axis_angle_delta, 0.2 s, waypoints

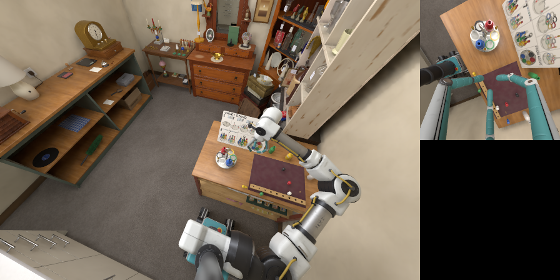R 560 -79 1153, 0 0 -100, 64 -77 0, 35, tips 0 -24 199, 21 12 199, -21 12 199. Base. Camera 53 19 1926, 51 20 -84, 37 -93 0

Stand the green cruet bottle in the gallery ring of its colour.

position: 0.0 0.0 -2.9; rotation: 0.53 -0.47 0.71 0.1; gripper: 3.5; thumb: 0.0 0.0 0.0; index: 0.0 0.0 0.0; middle: -0.1 0.0 0.0
